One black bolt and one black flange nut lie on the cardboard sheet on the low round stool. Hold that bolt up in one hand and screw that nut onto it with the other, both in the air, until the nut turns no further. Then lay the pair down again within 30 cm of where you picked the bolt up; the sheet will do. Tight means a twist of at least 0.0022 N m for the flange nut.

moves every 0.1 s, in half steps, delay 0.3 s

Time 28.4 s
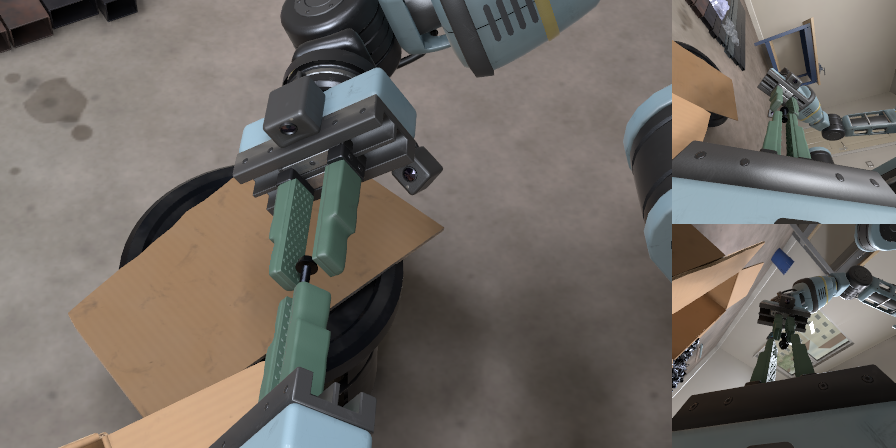C550 R498632352490500401581442492021e571596413 L498632346510500599550413495008e548591256

R500500498510502601479
R498500500502500519500
R500500500494498431500e496498516
R500500500490498390500
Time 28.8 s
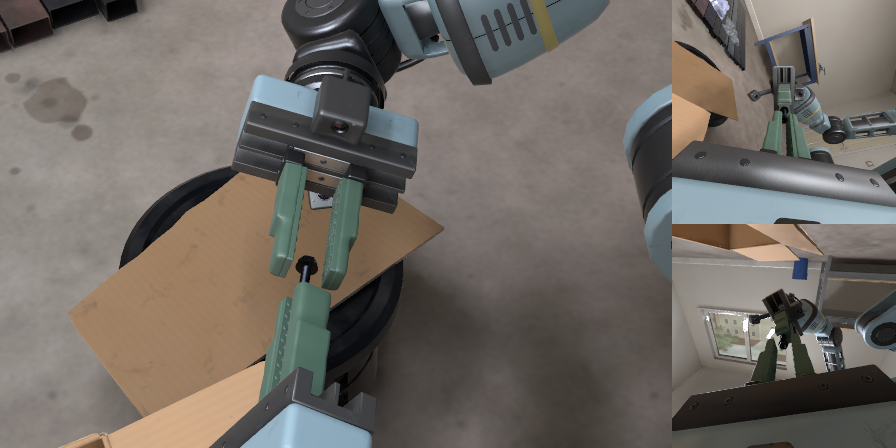C550 R498632352490500401592538491021e571596409 L498632346510500599550413495008e548591256

R500500500489500382500
R500500500489500382500
R500500500489498382500
R500500500489498382500e492496523
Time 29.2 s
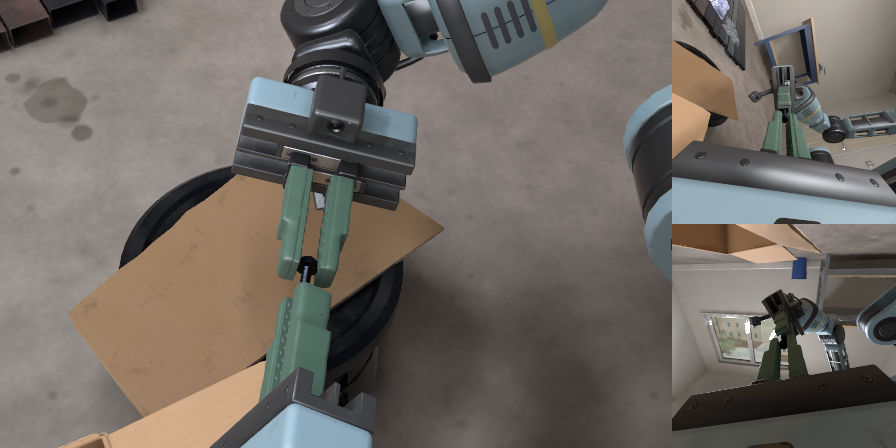C550 R498632352490500400597522490011e571596411 L498632346510500599550413495008e548592256

R500500500489498382500
R502500500489498382500
R500502500489498382500
R500500500489500382500
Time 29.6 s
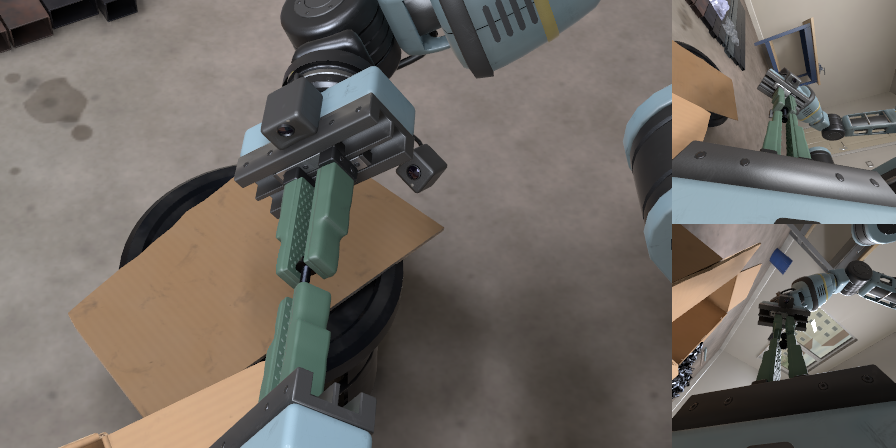C550 R498632352490500401571429493011e570595415 L498632346510500599550413495008e548592256

R500500500489500382500e492492525
R502500500489498382500
R500500500489498384500
R500500500489498384500
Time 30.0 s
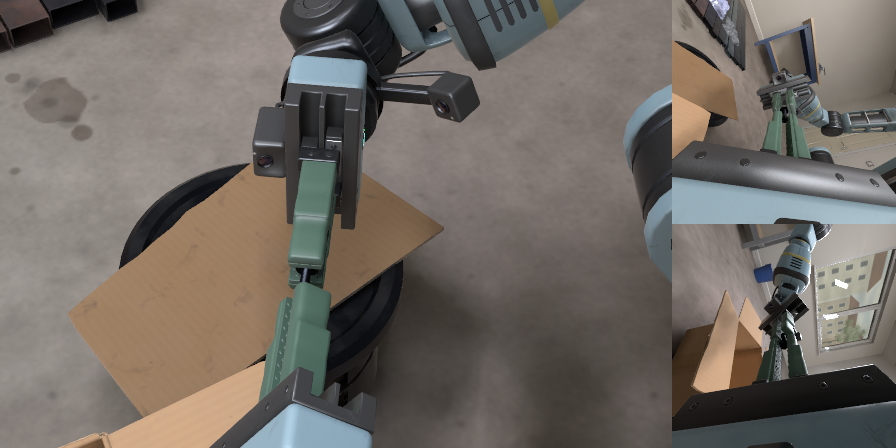C550 R498632352489500401489401501011e569594418 L498632346510500599550413495008e548592256

R500500500489498382500
R500500500489498382500e485490529
R500500500489498382500
R500500500489498382500
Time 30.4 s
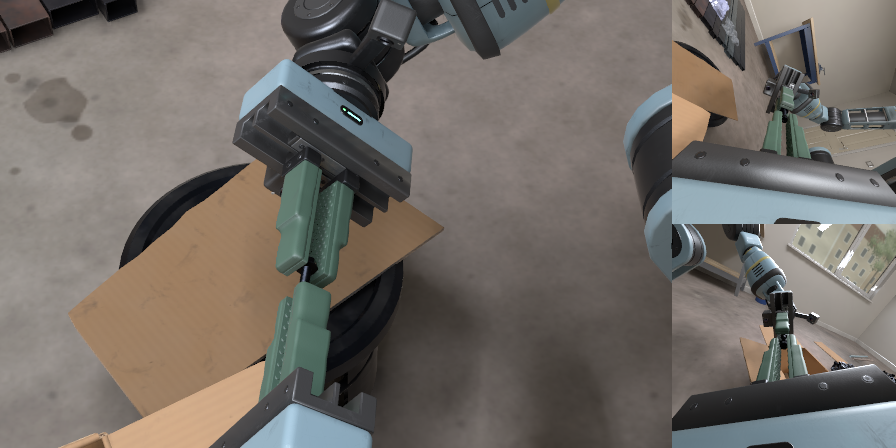C550 R498632352489500401417446509011e567593423 L498632346510500599550413495008e548591256

R500500500489498382500
R500500500489500382500
R500500500489500384500e479486526
R500498500488498382500
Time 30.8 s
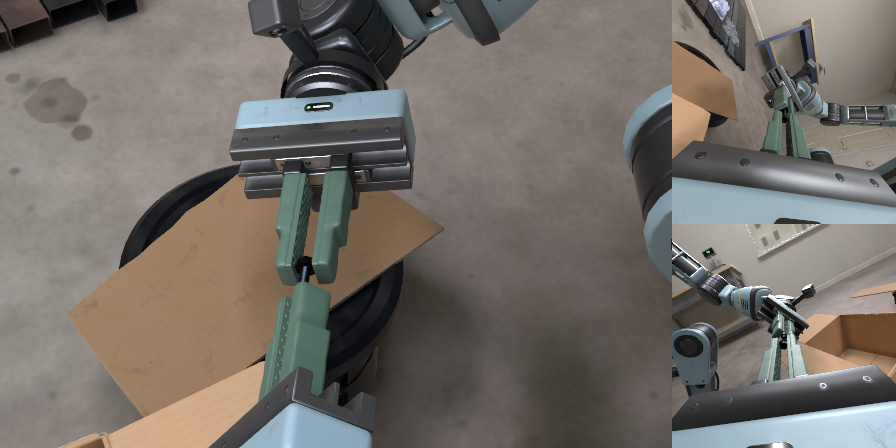C550 R498632352490500401406532510011e564591429 L498632346510500599550413495008e548592256

R500498500490498390500
R500500500494498433500
hold
hold
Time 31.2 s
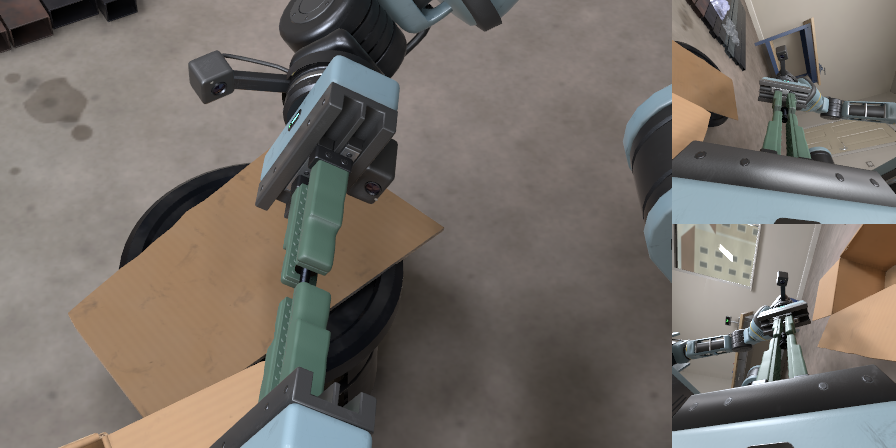C550 R498632352489500401456590505011e559588434 L498632346510500599550413495008e548592256

hold
R500500500505502548510
R500500500509502599500
R500500500511500618500
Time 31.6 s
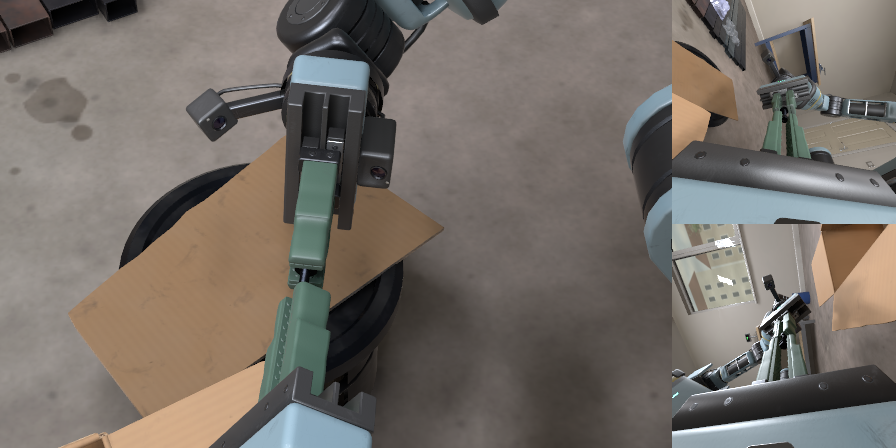C550 R498632352490500400496600501011e558587435 L498632346510500599550413495008e548592256

R500500500511500618500e517510480
R500500500511502618500
R502500500511502616500
R500500500511502616500
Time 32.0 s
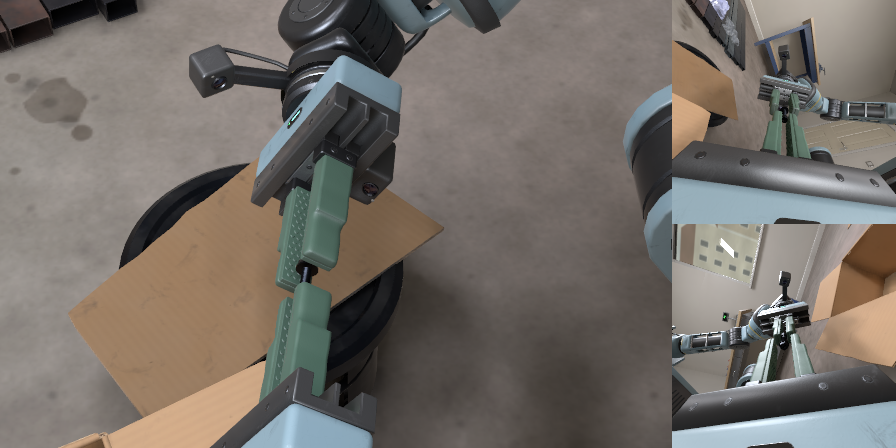C550 R498632352490500401450587505021e561589432 L498632346510500599550413495008e548592256

R500500500511500618500
R500500498511500618500e509508480
R500500500511502618500
R500500500511502618500
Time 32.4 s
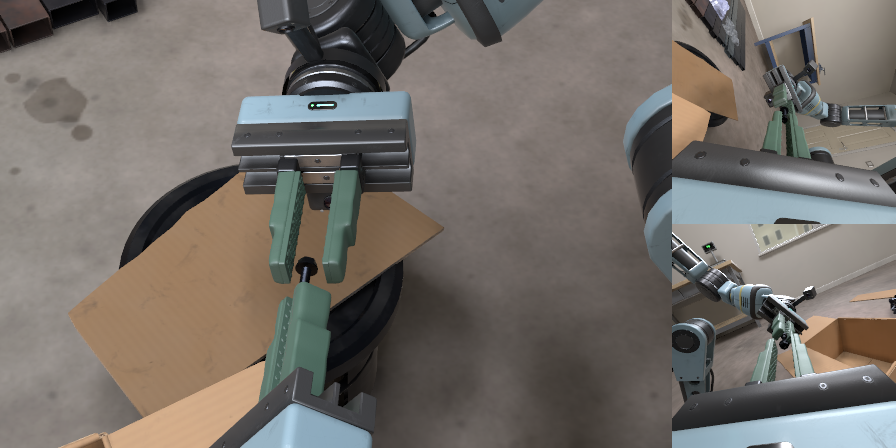C550 R498632352489500401401505511021e565592427 L498632346510500599550413495008e548592256

R500500498511500616500
R500500500511500618500
R500500500511502618500
R500500500511502616500
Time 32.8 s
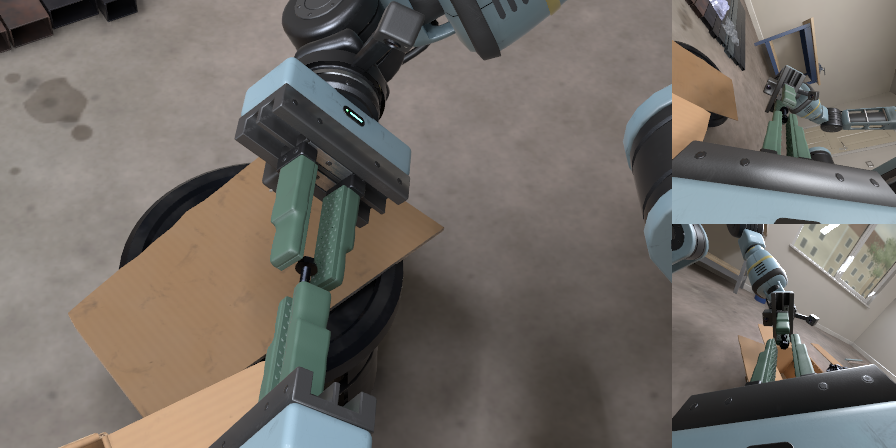C550 R498632352489500401435425507021e568593422 L498632346510500599550413495008e548592256

R500500500511502618500e503504486
R500500500511500618500
R500500500513502616500
R500500498512502618500
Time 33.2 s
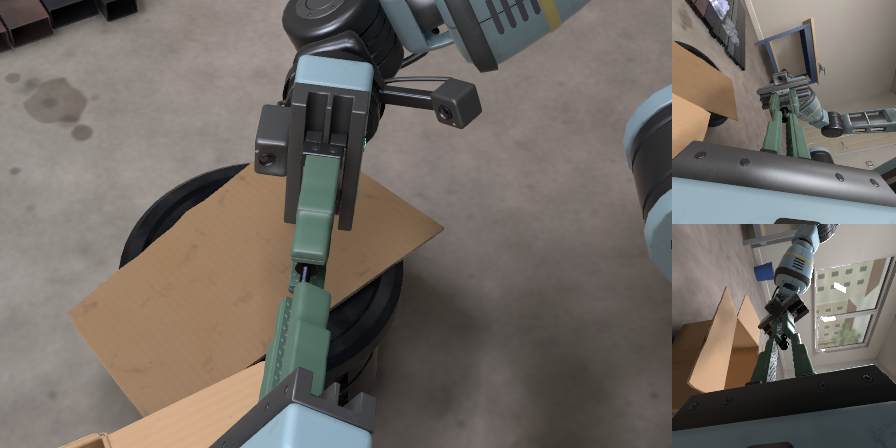C550 R498632352489500401517402498021e570595417 L498632346510500599550413495008e548592256

R500500500511500618500
R498500500511500618500
R500500500511502618500
R500500500511502618500
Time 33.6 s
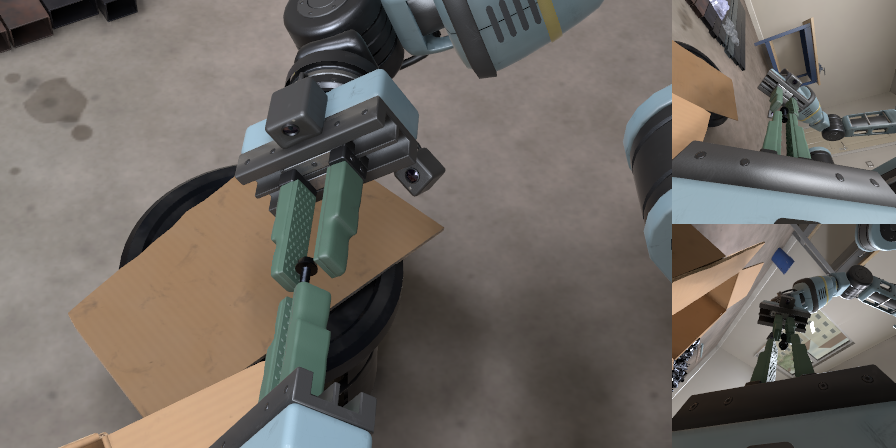C550 R498632352490500401587452491021e571596413 L498632346510500599550413495008e548592256

R500500500510500601479
R500500500502500519500
R500500498492500430500
R500500500490500389500e497496520
